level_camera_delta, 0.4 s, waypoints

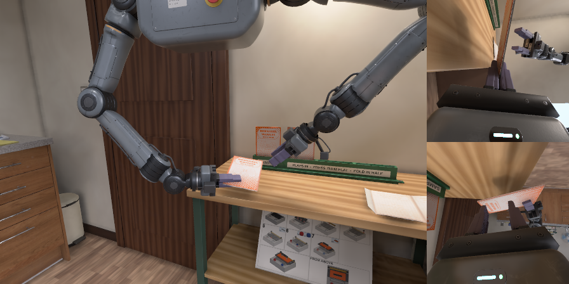R 206 232 801, -63 67 40, -35 21 -91, 44. L 70 295 764, 99 6 9, 8 -96 -28, 7. Base. Camera 1164, -1 21 98, 100 3 0

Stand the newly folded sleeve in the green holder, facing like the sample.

R535479532483503549500 L510479550531537514493
